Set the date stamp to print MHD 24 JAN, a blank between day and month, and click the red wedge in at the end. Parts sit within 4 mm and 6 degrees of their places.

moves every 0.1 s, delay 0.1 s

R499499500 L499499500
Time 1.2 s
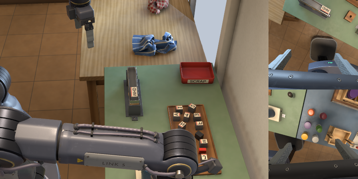C543 R520697357500600500542500409110e442629359 L459689515500600500542500409110e382628505

B502500495
B507500481
B513500463
B518499448
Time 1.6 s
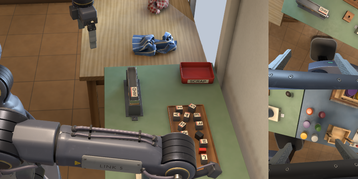C543 R518697351500600500537500407110e441629358 L466688512500600500537500407110e388628506

R500500500 B522499438
B524498434
B522499437
B517499450
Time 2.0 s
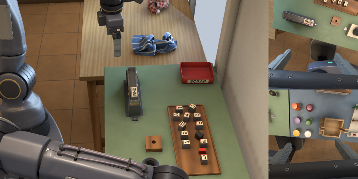C543 R512697333500600500520500402110e437629353 L490689501499600500520500402110e412628509

B512500464
B506500484
hold
hold
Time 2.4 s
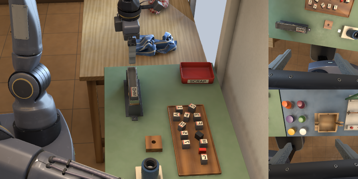C543 R508697327500600500513500401110e435629352 L497688495500600500513500401110e420628509

hold
hold
L506510503500499500460
L514522505500497500460
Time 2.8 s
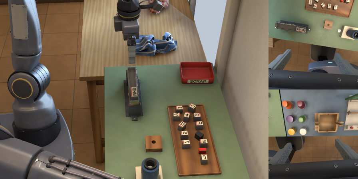C543 R508697327500600500513500401110e435629352 L498690496500600500514500401110e421628509

L526534509500494500460
L536541512500491499460
L541544514500488499460
L542545515500485500462
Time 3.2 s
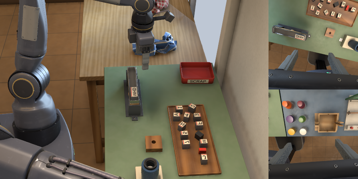C543 R508697327500600500513500401110e435629352 L512706500500600500526500403062e436630507

L543545515500484500500
L544545515500483499500
L543545515500482499500
L543547515500481499500
